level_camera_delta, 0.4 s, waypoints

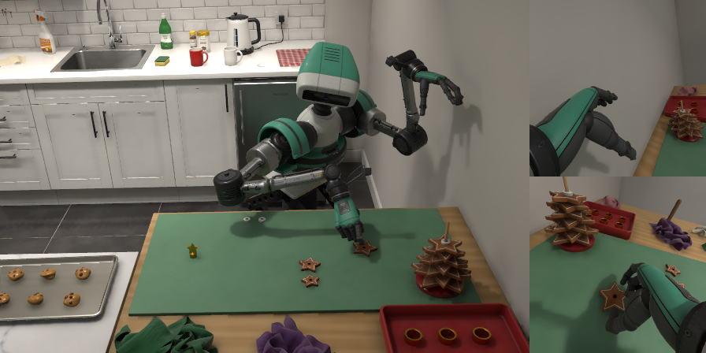R 272 1047 1472, 43 90 -5, -9 -1 -100, 31, tips 16 15 108, 16 78 108, 6 43 74, -10 40 66, -21 39 59. L 515 702 1675, 9 77 -63, -64 53 56, 96, tips 15 12 123, 21 -106 124, 4 -106 125, -12 -107 122, -28 -104 102. Base. Camera 1093, -1 49 87, 100 3 0

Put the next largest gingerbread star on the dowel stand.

R497507505501500500499t500501500i500500500m500500500r500500499l501500499 L501500500500500500500t500500500 B500500500
